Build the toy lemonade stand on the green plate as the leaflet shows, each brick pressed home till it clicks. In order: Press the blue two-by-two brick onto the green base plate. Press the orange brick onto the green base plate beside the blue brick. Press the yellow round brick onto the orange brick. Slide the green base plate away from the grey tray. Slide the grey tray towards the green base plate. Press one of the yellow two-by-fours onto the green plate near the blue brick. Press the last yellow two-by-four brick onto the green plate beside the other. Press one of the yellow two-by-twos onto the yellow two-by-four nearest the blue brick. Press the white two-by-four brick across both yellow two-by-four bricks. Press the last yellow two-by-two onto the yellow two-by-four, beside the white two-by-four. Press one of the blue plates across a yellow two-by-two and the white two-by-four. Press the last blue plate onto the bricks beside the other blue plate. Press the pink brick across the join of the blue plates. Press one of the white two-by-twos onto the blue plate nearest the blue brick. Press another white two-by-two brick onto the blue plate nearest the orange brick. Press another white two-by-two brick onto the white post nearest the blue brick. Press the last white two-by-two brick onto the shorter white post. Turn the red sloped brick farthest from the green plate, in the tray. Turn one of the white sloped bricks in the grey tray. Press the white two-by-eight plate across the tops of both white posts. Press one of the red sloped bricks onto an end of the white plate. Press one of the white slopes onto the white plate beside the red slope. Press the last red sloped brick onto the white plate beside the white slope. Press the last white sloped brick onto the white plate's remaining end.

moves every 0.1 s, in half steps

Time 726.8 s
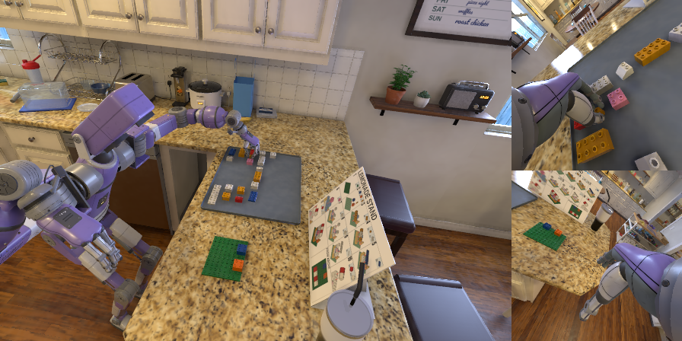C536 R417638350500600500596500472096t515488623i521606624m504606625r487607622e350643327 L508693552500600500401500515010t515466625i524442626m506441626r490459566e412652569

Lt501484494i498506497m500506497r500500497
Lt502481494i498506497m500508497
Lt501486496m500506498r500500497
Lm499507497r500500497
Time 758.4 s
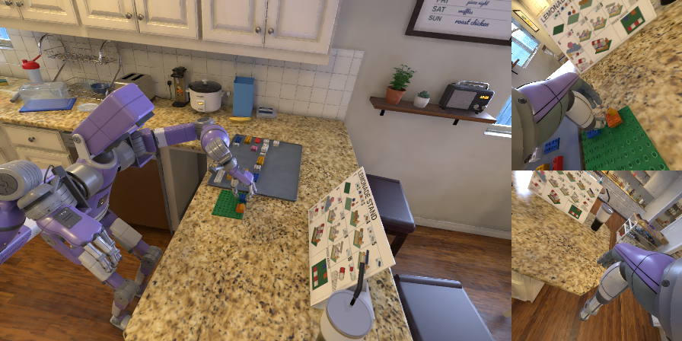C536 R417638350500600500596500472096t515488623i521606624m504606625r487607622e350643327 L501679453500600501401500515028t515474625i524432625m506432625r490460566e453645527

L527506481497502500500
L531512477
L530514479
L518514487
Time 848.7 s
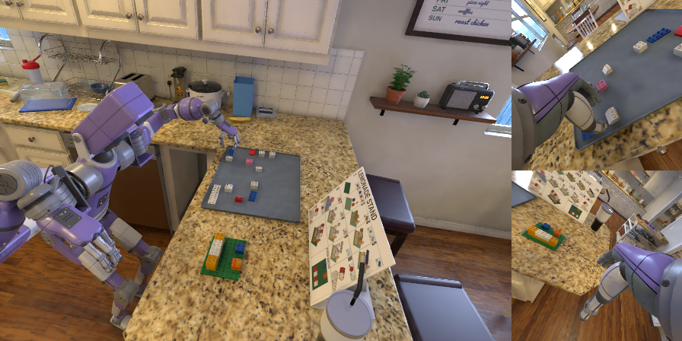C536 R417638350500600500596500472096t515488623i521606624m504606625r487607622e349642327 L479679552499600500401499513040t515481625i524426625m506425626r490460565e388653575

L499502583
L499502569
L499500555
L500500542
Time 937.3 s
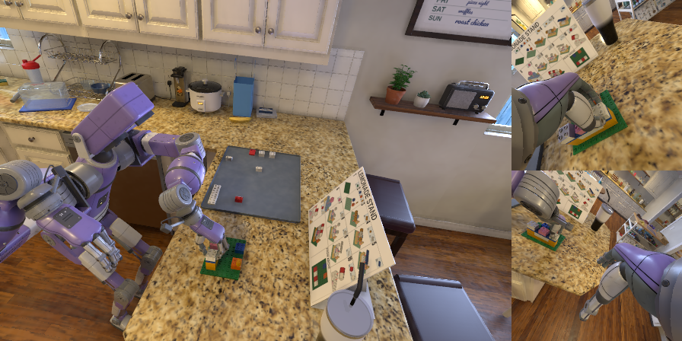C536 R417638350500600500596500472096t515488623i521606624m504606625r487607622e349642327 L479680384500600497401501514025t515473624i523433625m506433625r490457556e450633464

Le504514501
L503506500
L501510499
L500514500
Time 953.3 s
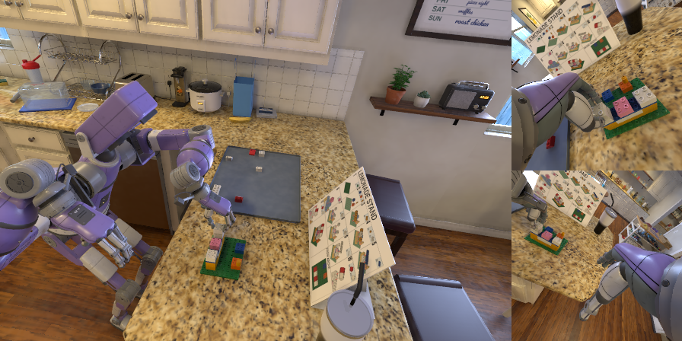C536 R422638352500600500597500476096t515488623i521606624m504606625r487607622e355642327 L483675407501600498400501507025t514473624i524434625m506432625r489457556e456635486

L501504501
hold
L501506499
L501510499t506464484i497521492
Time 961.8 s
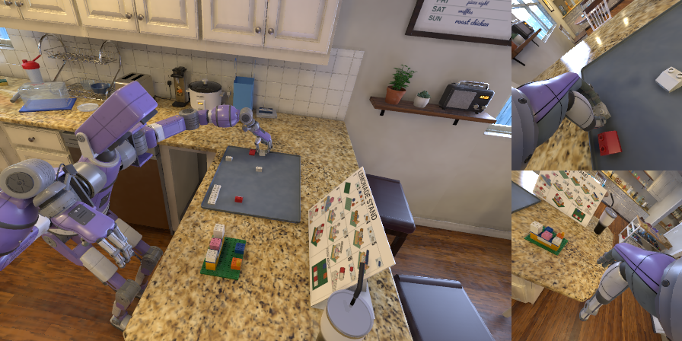C536 R423638352500600500597500476096t515488623i521606624m504606625r487607622e355642327 L525690563500600500400500505025t516473624i523432625m506433625r490458557e427650561

L491446472
L486448446
Re500502500 L480462418500502500500e487486507
L475478400
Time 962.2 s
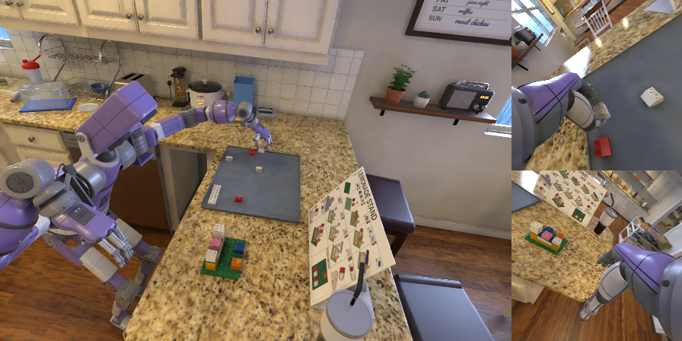C536 R422638352500600500597500476096t515488623i521606624m504606625r487607622e355642327 L522680551500600500400500505025t516473624i523433625m506433625r490458556e426648563

L473486394
L473488394
L474488393500502500500t503463484r500499500
L474490393
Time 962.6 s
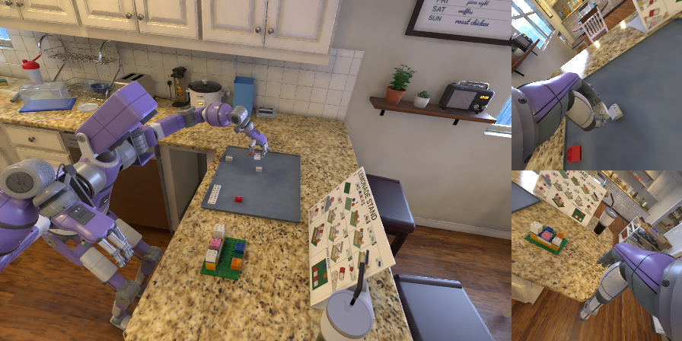C536 R422638352500600500597500476096t515488623i521606624m504606625r487607622e356642327 L516677528501600501400501506025t516473624i523433625m506433625r490457556e426647562

L473490391499502501500e524486479
L473490394499502501500e528484477
L473488391e535488470
L474490393499502501500e537486466
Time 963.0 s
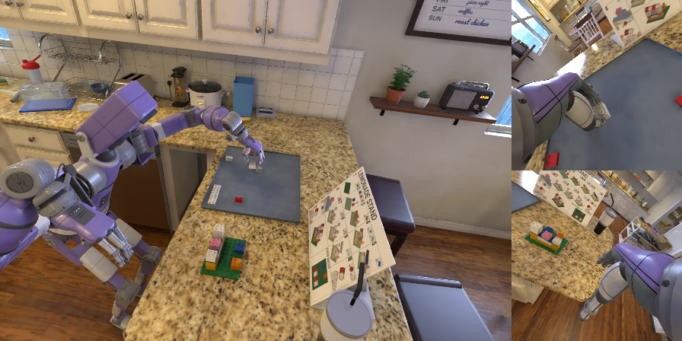C536 R422638352500600500597500476096t515488623i521606624m504606625r487607622e355642327 L510675504501600500400501507025t516473624i523433625m506433625r490457556e432645557

L474488395
L474488395500502500500
L474490393
L473490391500502500500e545478438
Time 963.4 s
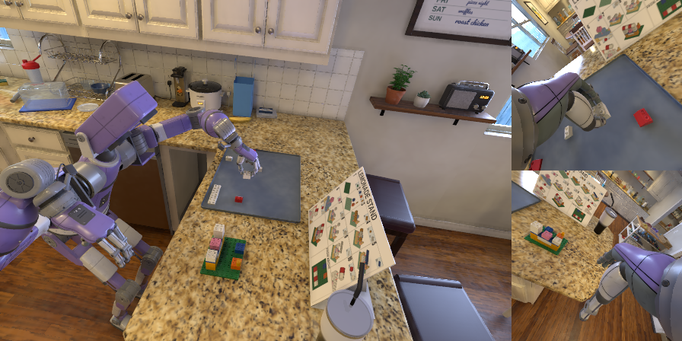C536 R422638352500600500597500476096t515488623i521606624m504606625r487607622e355642327 L504672481501600500400501508025t516473624i523433625m506433625r490457556e442641547

L473488391499504501500e541476436
L473488391e541478428
L473488394t502463483e538478422
L473488391499502499500
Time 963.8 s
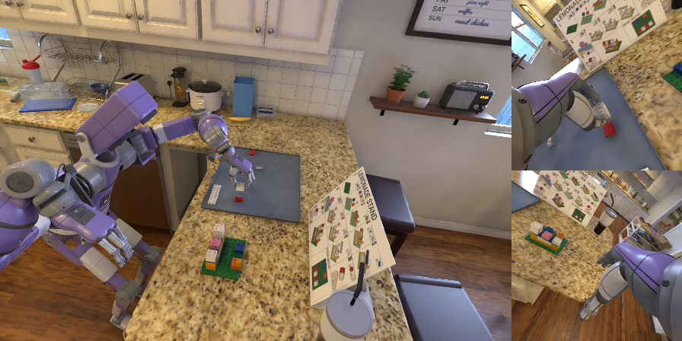C536 R423638352500600500597500476096t515488623i521606624m504606625r487607622e355642327 L498670457500600500400500509025t515473624i523433625m506433625r490457556e451636531

L474490395
L474490395
L474490393500502500500e517476404
L473494394
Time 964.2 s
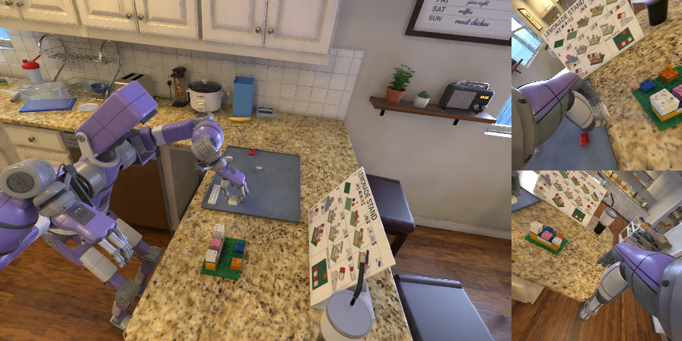C536 R423638352500600500597500476096t515488623i521606624m504606625r487607622e355642327 L492667433500600499401500510025t514473624i523433625m506433625r490457556e456632510

L473496394
L474496393499502499500
L474498393
L473500397499502499500e484492400
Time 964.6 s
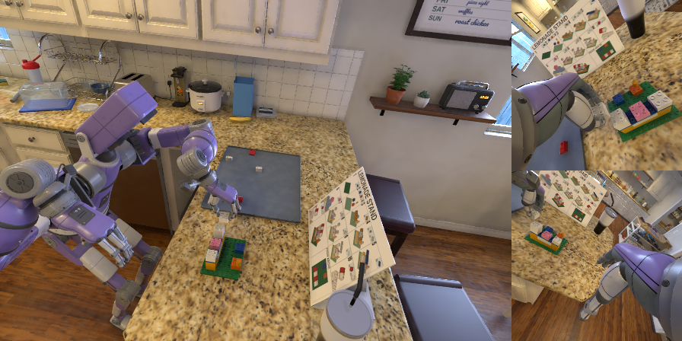C536 R423638352500600500597500476096t515488623i521606624m504606625r487607622e355642327 L486667410500600499401500511025t514473624i523433625m506433625r490457556e456631488

L473502397e475490400
L476504405500502497500
L480512421
L487520442
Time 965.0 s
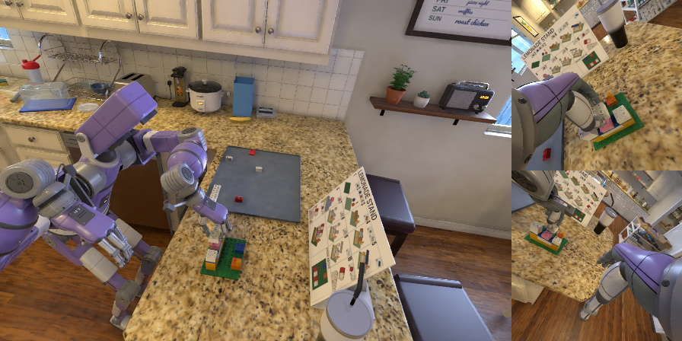C536 R422638352500600500597500476096t515488623i521606624m504606625r487607622e356642327 L480668390501600500401501512025t514473624i523433625m506433625r490457556e450630468

L491526460
L494522477
hold
hold
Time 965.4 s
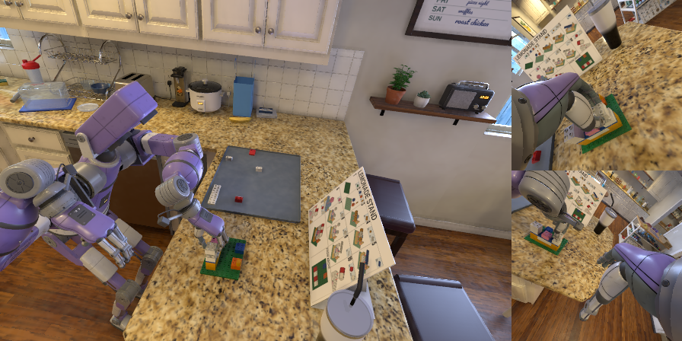C536 R423638352500600500597500476096t515488623i521606624m504606625r487607622e356642327 L479672384501600500401501513025t514473624i523433625m506433625r490457556e448633462

L500500500
hold
L500504500499502501500
L501512501496502501500
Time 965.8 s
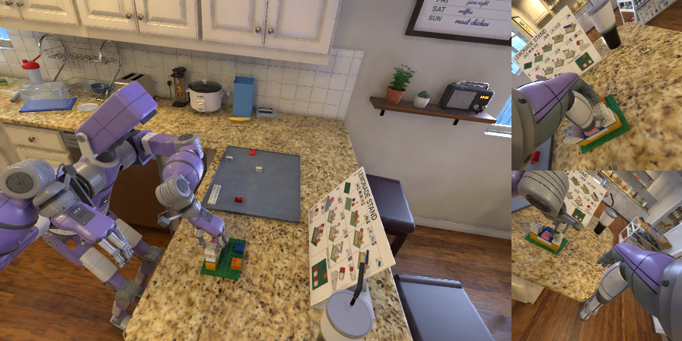C536 R422638352500600500597500476096t515488623i521606624m504606625r487607622e355642327 L479673384501600499401501513025t514473624i523433625m506433625r490457556e448633463

L501516501t504463484
L503512500
L501508499
L500506500
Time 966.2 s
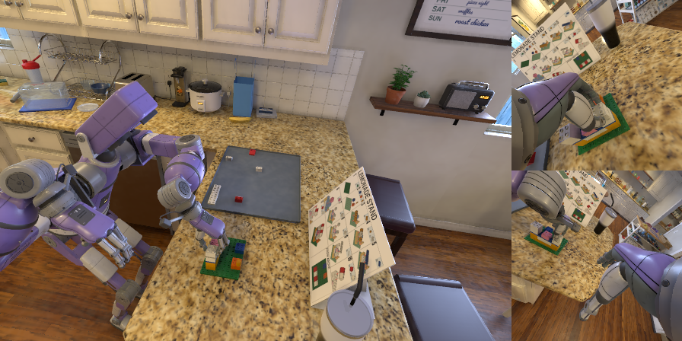C536 R422638352500600500597500476096t515488623i521606624m504606625r487607622e355642327 L479675384501600498401501513025t514473624i523433625m506433625r490457556e449635464

L499504501
L500502500
hold
L500502500
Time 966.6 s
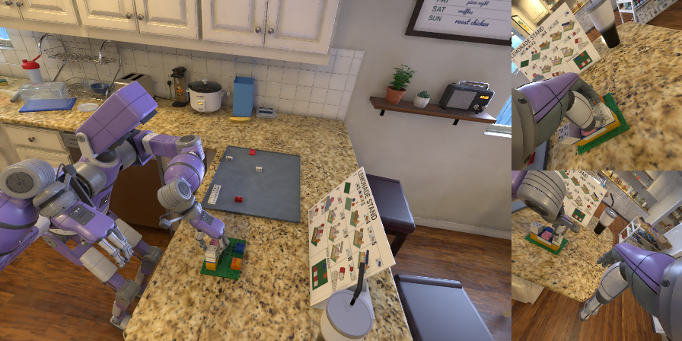C536 R422638352500600500597500476096t515488623i521606624m504606625r487607622e355642327 L479675384501600498401501513025t514473624i523433625m506433625r490457556e449635464

hold
hold
L500502500500498500500
hold
L500504500
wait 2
L501506501
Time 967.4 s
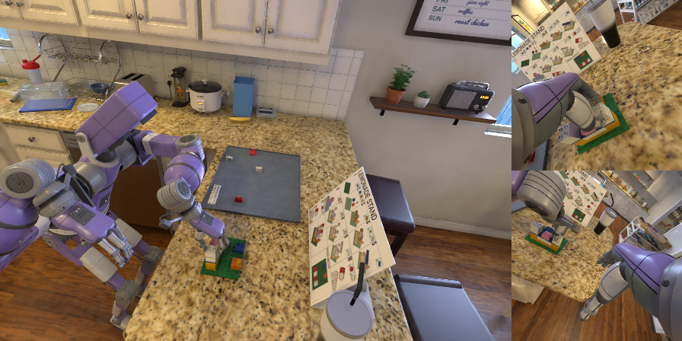C536 R422638352500600500597500476096t515488623i521606624m504606625r487607622e355642327 L479675384501600498401501513025t514473624i523433625m506433625r490457556e449635464

hold
L501508499t505463484
L500512500
L500516500
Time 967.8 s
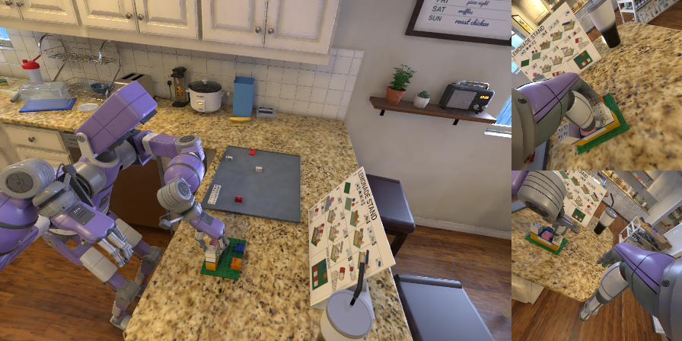C536 R422638352500600500597500476096t515488623i521606624m504606625r487607622e355642327 L479676384501600497401502513025t514473624i523433625m506433625r490457556e449635464

L500520500
L500520500
L500524500
L500526500
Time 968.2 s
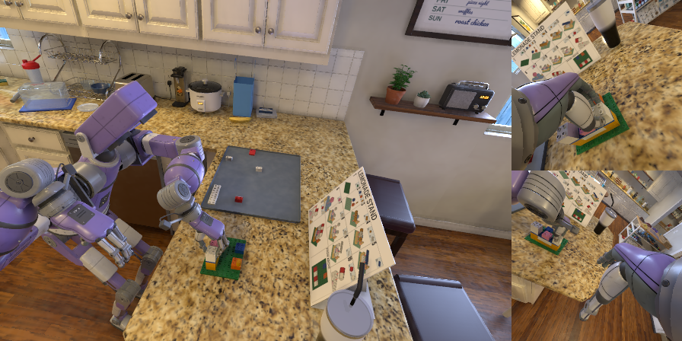C536 R422638352500600500597500476096t515488623i521606624m504606625r487607622e355642327 L479677384502600497401502513025t514473624i523433625m506433625r490457556e450636464

hold
hold
L500514500t502480494i499509498m500510497e500500500
L500504500t500499500i500501500m500501500e497490500
L500502500t500501500i500499500m500499500e499496499
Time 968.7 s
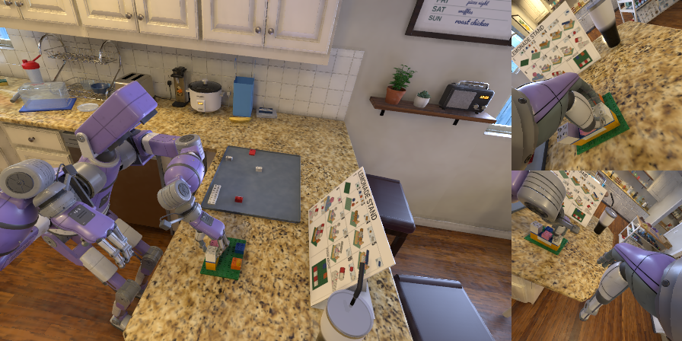C536 R422638352500600500597500476096t515488623i521606624m504606625r487607622e355642327 L480676384501600498401502513028t514475624i523432625m506432625r490457556e449635464

L500500500t500501500i500499500m500499500
L500498500t500501500i500498500m500498500
L500494500t500502500i500498500m500498500
L500482500t500507500i500493500m500493500r500502504
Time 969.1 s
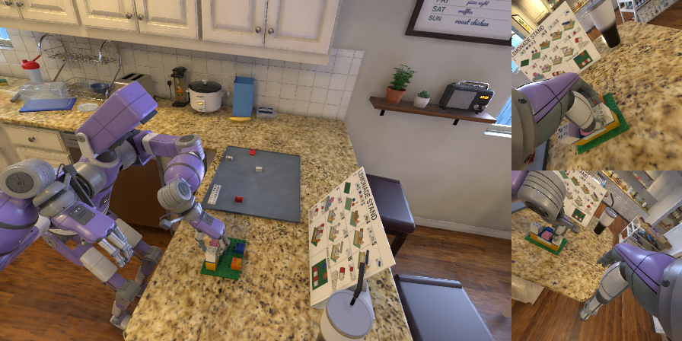C536 R422638352500600500597500476096t515488623i521606624m504606625r487607622e355642327 L479675384501600498401501513032t514477624i523430625m506430625r490457556e449635464

L500472500t501506500i500494500m500495500r500501505
L500468500t501503500i501497500m500497500r500501505
L500470500r500501505
L500482500r500501505
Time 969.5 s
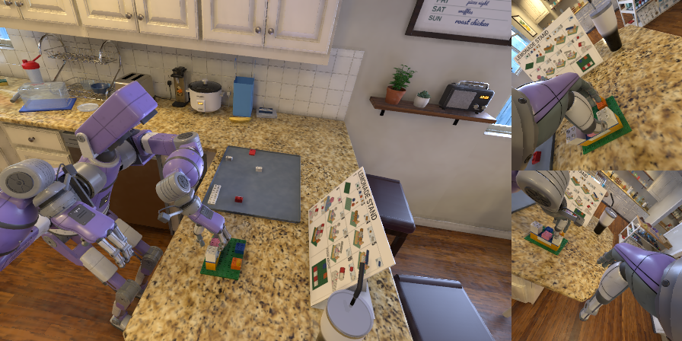C536 R422638352500600500597500476096t515488623i521606624m504606625r487607622e355642327 L479669384501600498401501513041t515481624i524425625m506425625r490459563e448632463

Li500501500r500501504
hold
hold
R500496500 L500496500
R500486500e508494500 L500486500e503506497
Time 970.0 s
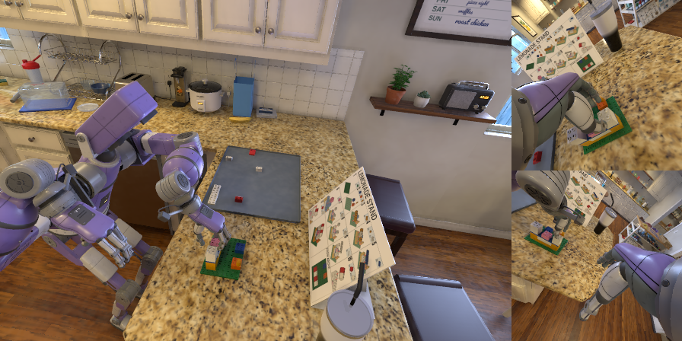C536 R422638352500600500597500476096t515488623i521606624m504606625r487607622e356642327 L479668384501600498401501513040t515481624i524426625m506425625r490459566e448631463

R499472501e511484500 L500472500e503508494
R499462501e514474500 L500460500499500499500e500498492
R497452500499500499500e521470501 L499450499e496490490
R500450500e518466501 L499450499e491484489
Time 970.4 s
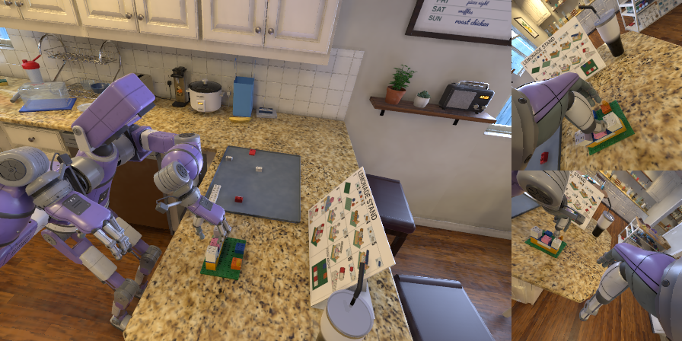C536 R422629352501600500597499476096t515488623i521606624m504606625r487607622e359637327 L479659384502600497401502513040t515481624i524426625m506425625r490459566e448631462

R500456500e513466501 L500456500e494480492
R500464500e504468501 L501464501e493480496
R500464500e504468501 L500464500e491478494
R499458501e506464503 L497460500501500499500e489476492
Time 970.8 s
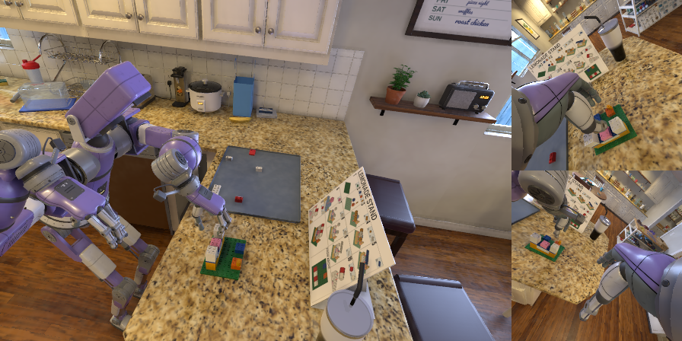C536 R422620352501600499597499476096t515488623i521606624m504606625r487607622e362629328 L479650384502600497401502513040t515481624i524426625m506425625r490459566e446626460

R499456501e500460503 L499456499e487468493
R500462500e500466503 L500462500e489472497
R499464499e500470503 L500464500e487478496
R500460500e497464503 L500458500499500499500e486472494
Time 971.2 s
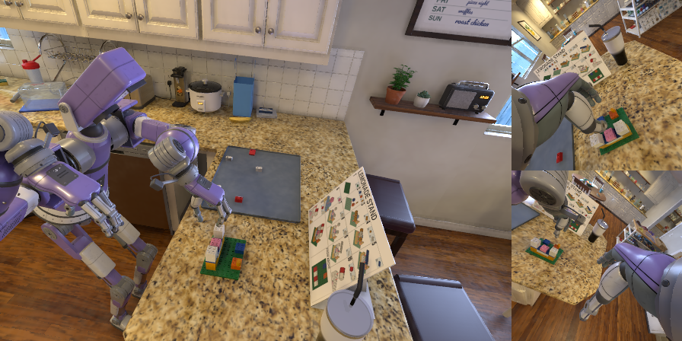C536 R422611352501600500597499476096t515488623i521606624m504606625r487607622e362621328 L479641384502600497401503513040t515481624i524426625m506425625r490459566e443620459

R500460500e493458504 L500460500e483468494
R501462501e490458504 L500464500500500500500e479470493
R503468500e486460503 L500470500e477474492
R504480499e486472503 L501484499501500501500e477486492
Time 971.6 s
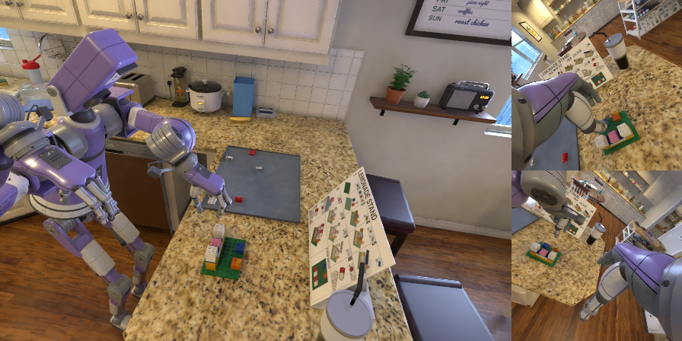C536 R422603352501600499597499476096t515488623i521606624m504606625r487607622e360612329 L479632384502600497401503513040t515481624i524426625m506425625r490459566e439613457

R504496499501500501500 L503502500e484506490
R504504499 L503508500e494512494
L500502500500500500500e500506497
hold
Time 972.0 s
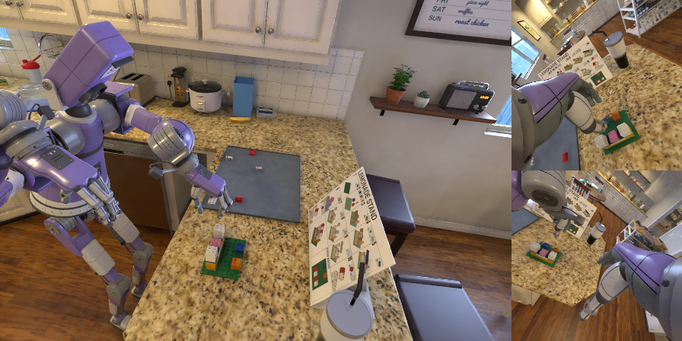C536 R423603352500600500597500476096t515488623i521606624m504606625r487607622e359610329 L480634384501600498401501513040t515481624i524426625m506425625r490459566e437614456

hold
L503500517e514500520
L506506537e527504544
R499498501 L510512558e537506565
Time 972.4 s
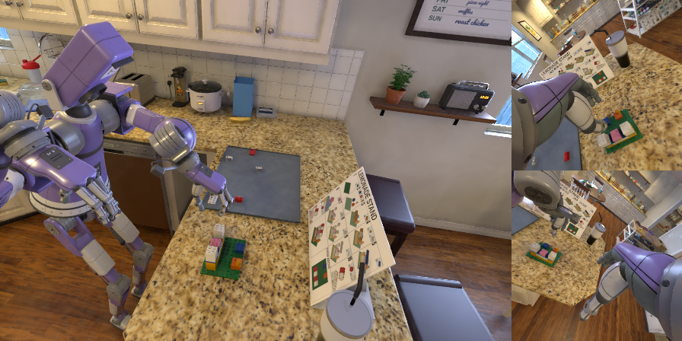C536 R423602352500600500597500476096t515488623i521606624m504606625r487607622e359610329 L480634388502600498401502513040t515481624i524426625m506425625r490459566e440615460

R499498501 L512516571e540502582
L515522588500502503500e541498600
L516522600e537488616
L516526606e527492617
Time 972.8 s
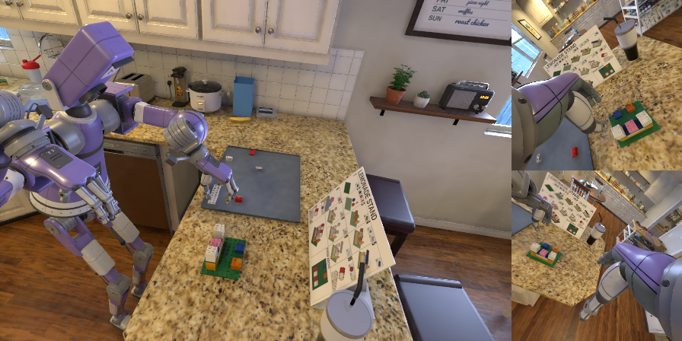C536 R422602352500600500597500476096t515488623i521606624m504606625r487607622e359610329 L483639406502600497401502514040t515481624i524426625m506425625r490459566e448615482

L515526605501502501500e516508609
L516524603e506520602
L516524603e499522600
L516526606
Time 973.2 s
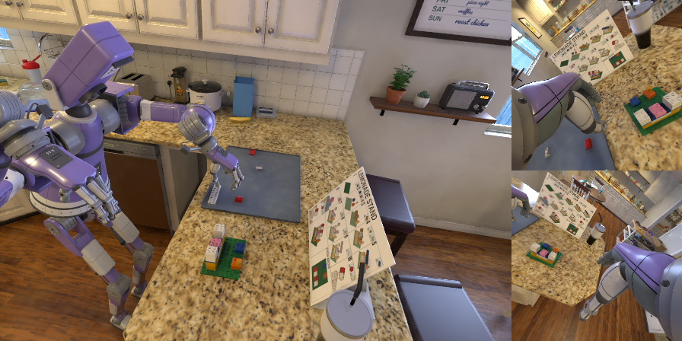C536 R422602352500600500597500476096t515488623i521606624m504606625r487607622e359610329 L486644429502600498401502515040t515481624i524426625m506425625r490459566e450618505

L516528606501502501500
L516524603
L515524602
L517526605501502501500
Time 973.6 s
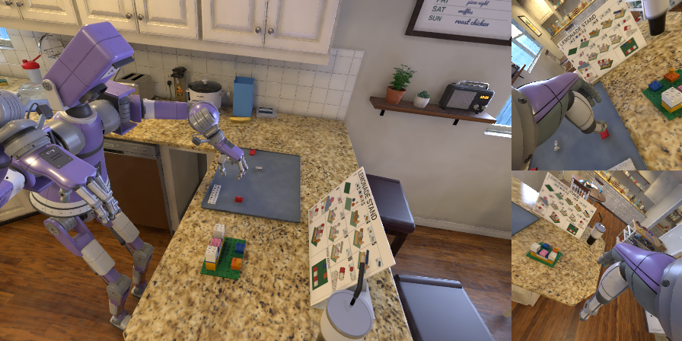C536 R422602352500600500597500476096t515488623i521606624m504606625r487607622e359610329 L490650452501600498401502515040t515481624i524426625m506425625r490459566e446623527

L516526603
L516526603
L516526603
L515524602500502500500
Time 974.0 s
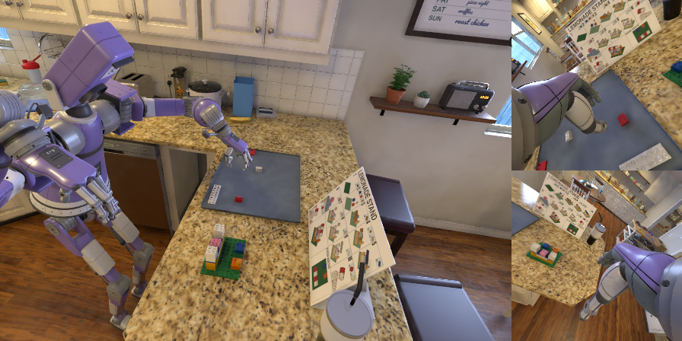C536 R422602352500600500597500476096t515488623i521606624m504606625r487607622e359610329 L494656475501600499401501517040t515481624i524426625m506425625r490459566e436626545

L516526603
L516526603
L516526603
L516524600500502500500
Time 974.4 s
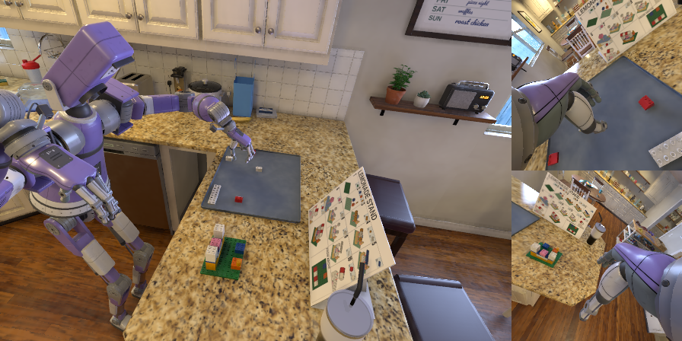C536 R422602352500600500597500476096t515488623i521606624m504606625r487607622e359610329 L497662497501600499402501518040t515481624i524426625m506425625r490459566e423626559

L516526603e452482540
L516526603
L516526606501500501500
L516528603501502501500
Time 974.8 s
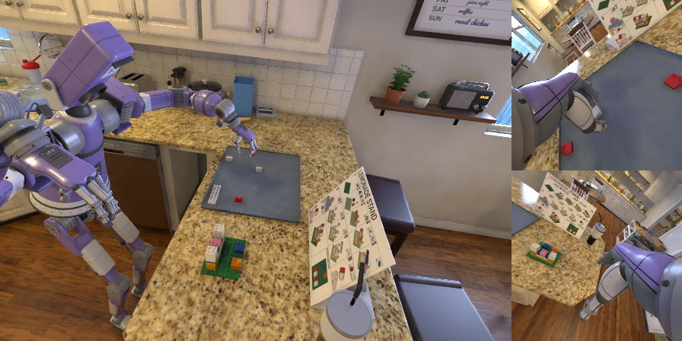C536 R422602352500600500597500476096t515488623i521606624m504606625r487607622e359610329 L501668520500600499402500519040t515481624i524426625m506425625r490459566e414623566

L516526606
L515526605
L516526603
L516524598501502499500
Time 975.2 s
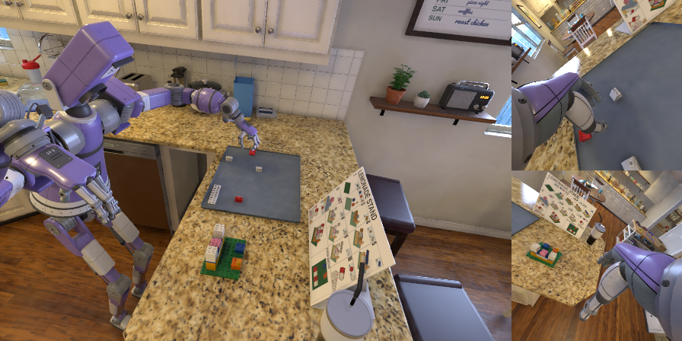C536 R422602352500600500597500476096t515488623i521606624m504606625r487607622e359610329 L504673543500600499402500520040t515481624i524426625m506425625r490459566e409622569

L515524593
L513520583
L510518569
L509514557
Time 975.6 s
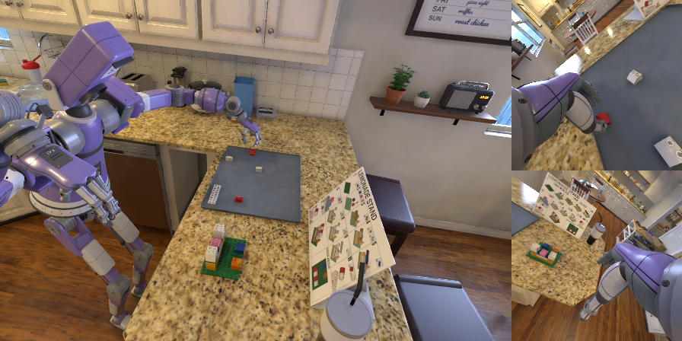C536 R422602352500600500597500476096t515488623i521606624m504606625r487607622e359610329 L507678562500600499402500521040t515481624i524426625m506425625r490459566e410624568

L504510541
L502506521
hold
hold
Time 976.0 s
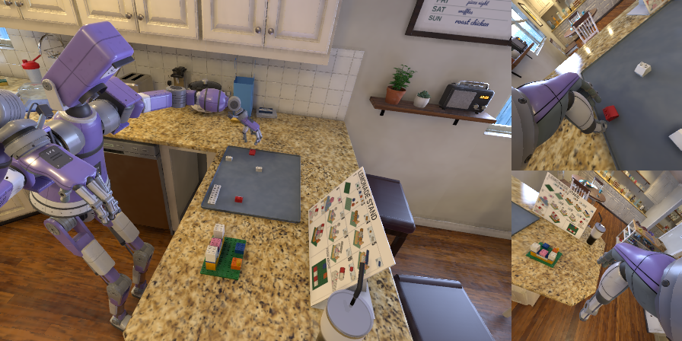C536 R422602352500600500597500476096t515488623i521606624m504606625r487607622e359610329 L508680567500600500402500521040t515481624i524426625m506425625r490459566e411625568

hold
L510516493
L520534486
L518548487501502501500e524516482
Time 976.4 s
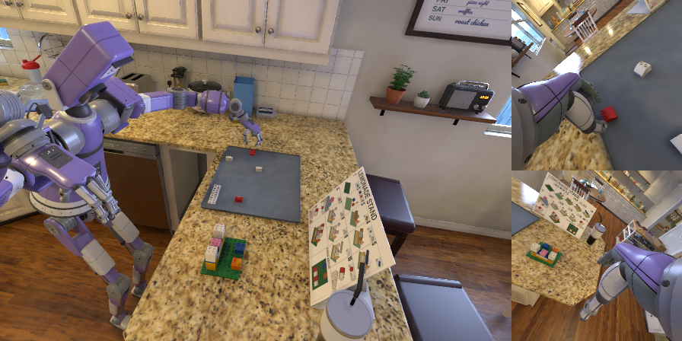C536 R422602352500600500597500476096t515488623i521606624m504606625r487607622e359610329 L510683566500600500402500521040t515481624i524426625m506425625r490459566e414627566

L513554493
L506546497
L500534497
L500518500
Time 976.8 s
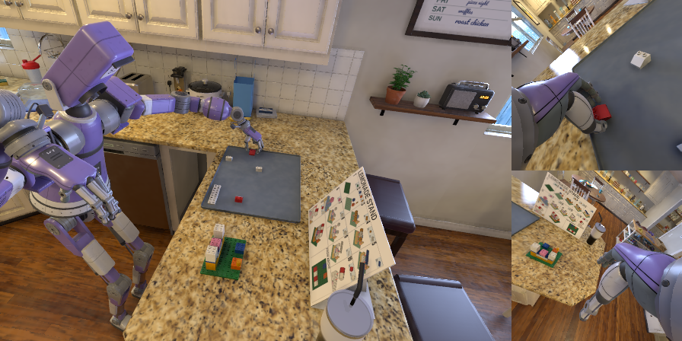C536 R422602352500600500597500476096t515488623i521606624m504606625r487607622e359610329 L511693565500600500402500521040t515481624i524426625m506425625r490459566e417630563

hold
hold
hold
Lt500495500i500505500m500505500
hold
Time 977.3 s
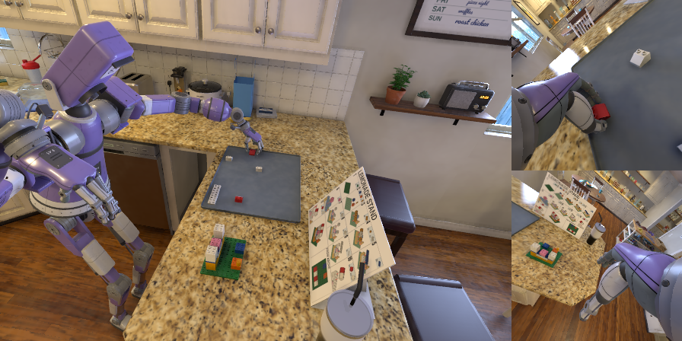C536 R422602352500600500597500476096t515488623i521606624m504606625r487607622e359610329 L511694565500600500402500521036t515479624i524428625m506428626r490459566e417630563

Li500505500m500505500
Lt500496500i500505500m500505500
Lt500496500i500505500m500505500
Lt500501500i500501500m500506500
